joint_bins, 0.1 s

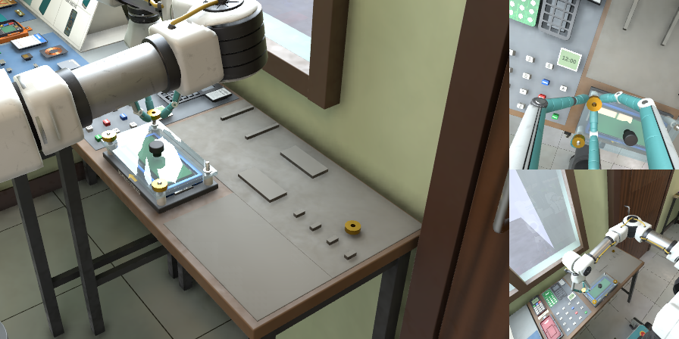R joints 103 3 -94 104 95 -85 -165, 471 176 68, 0 0 -100, -8 -100 0, 22, tips 0 -17 199, 15 9 199, -15 8 199. Torso joints 264. Base. Camera 42 -926 782, 42 69 -59, 86 -51 1

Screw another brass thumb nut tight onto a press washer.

127 128 127 128 127 128 128 10 127 127 129 128 128 128 128 128 128 128 128 128 128
